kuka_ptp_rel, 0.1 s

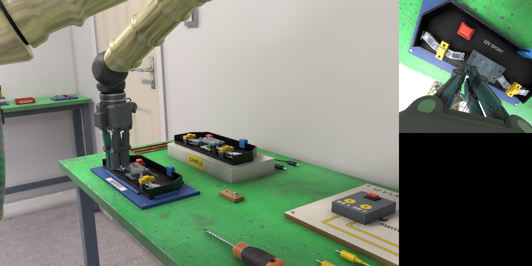R joints 114 14 62 128 97 59 94, 462 92 58, 0 1 -100, 22 -98 -1, 8. Torso joints 590. Camera 106 -867 350, 52 83 -22, 84 -54 -4

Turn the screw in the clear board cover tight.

PTP_REL {A1 0.35, A2 -0.70, A3 -0.23, A4 -0.38, A5 0.36, A6 -0.44, A7 10.61}
GRIP(0.0)
